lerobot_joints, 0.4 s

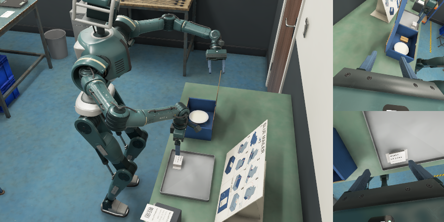R joints 89 52 -105 97 88 -74 45, 473 -268 900, 0 1 -100, 1 -100 -1, 107. L joints 79 51 -83 68 134 -64 -75, 586 225 1009, 18 -78 -61, -98 -22 -1, 64. Torso joints 422. Base. Camera 667 -1404 2080, -17 74 -65, 98 22 -1
{"right_j1.pos": 89.3, "right_j2.pos": 51.9, "right_j3.pos": -105.2, "right_j4.pos": 96.9, "right_j5.pos": 88.0, "right_j6.pos": -74.2, "right_j7.pos": 44.6, "right_grip.pos": 97, "left_j1.pos": 79.1, "left_j2.pos": 50.6, "left_j3.pos": -83.4, "left_j4.pos": 68.0, "left_j5.pos": 134.4, "left_j6.pos": -63.8, "left_j7.pos": -74.8, "left_grip.pos": 58, "t1.pos": 421.7, "forward.pos": 0.0, "left.pos": 0.0, "turn_left.pos": 0.0}

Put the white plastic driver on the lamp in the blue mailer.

{"right_j1.pos": 84.5, "right_j2.pos": 54.3, "right_j3.pos": -106.2, "right_j4.pos": 93.6, "right_j5.pos": 85.5, "right_j6.pos": -69.7, "right_j7.pos": 39.8, "right_grip.pos": 97, "left_j1.pos": 79.1, "left_j2.pos": 50.6, "left_j3.pos": -83.4, "left_j4.pos": 68.1, "left_j5.pos": 134.4, "left_j6.pos": -63.8, "left_j7.pos": -74.8, "left_grip.pos": 58, "t1.pos": 421.8, "forward.pos": 0.0, "left.pos": 0.0, "turn_left.pos": 0.0}
